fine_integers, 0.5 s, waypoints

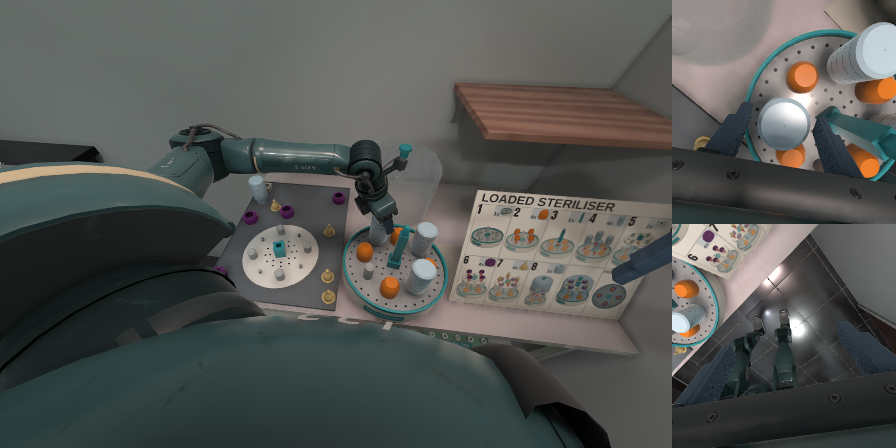R 404 -213 357, 0 0 -100, 0 -100 0, 110. L 485 186 160, 30 -17 -94, -51 -86 -1, 66. Base. Head 36 49. Camera 92 47 596, 53 39 -75, 59 -80 0
40402,-21321,35728,-31407,2,13,11000,48482,18618,16015,29041,-7952,5234,6609,0,0,0,6356,8495

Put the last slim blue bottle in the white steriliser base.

40430,-21344,35746,-31407,1,11,11000,47928,24423,20015,29693,-6560,5007,6609,55,-46,5,6353,8493
